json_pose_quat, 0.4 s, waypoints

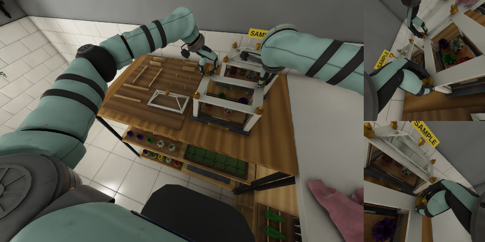R 624 -114 149, 0 0 -100, 87 -49 0, 19, tips 13 24 104, 18 58 105, 3 54 105. L 634 105 150, 0 2 -100, -39 92 2, 20, tips 14 -23 105, 20 -55 105, 6 -56 106. Base. Head 20 47. Camera 157 28 493, 50 23 -83, 34 -94 -6
{"right": {"position": [0.624, -0.114, 0.149], "rotation": [0.000, 0.864, 0.503, -0.002], "gripper": 0.019, "thumb": [0.013, 0.024, 0.104], "index": [0.018, 0.058, 0.105], "middle": [0.003, 0.054, 0.105]}, "left": {"position": [0.634, 0.105, 0.150], "rotation": [0.001, -0.198, 0.980, 0.008], "gripper": 0.020, "thumb": [0.014, -0.023, 0.105], "index": [0.020, -0.055, 0.105], "middle": [0.006, -0.056, 0.106]}, "base": [0.000, 0.000, 0.000], "head": [0.351, 0.819]}

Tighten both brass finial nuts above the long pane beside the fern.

{"right": {"rotation": [0.000, 0.561, 0.828, -0.004], "gripper": 0.022, "thumb": [0.013, 0.023, 0.104], "index": [0.019, 0.059, 0.105], "middle": [0.003, 0.056, 0.105]}, "left": {"position": [0.634, 0.104, 0.149], "rotation": [0.001, -0.600, 0.800, 0.002], "gripper": 0.024, "thumb": [0.014, -0.022, 0.105], "index": [0.020, -0.057, 0.105], "middle": [0.006, -0.058, 0.105]}, "head": [0.348, 0.820]}
